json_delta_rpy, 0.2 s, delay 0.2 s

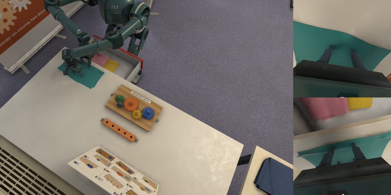R 466 23 819, 28 3 -96, -5 100 1, 56. L 560 28 817, -3 -1 -100, 6 -100 1, 56. Base. Camera 947 762 1955, -39 -18 -90, -53 85 6

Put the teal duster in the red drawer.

{"right": {"position": {"x": -0.2, "y": 0.2, "z": -1.5}}, "left": {"position": {"x": 0.0, "y": -0.2, "z": -0.8}}}
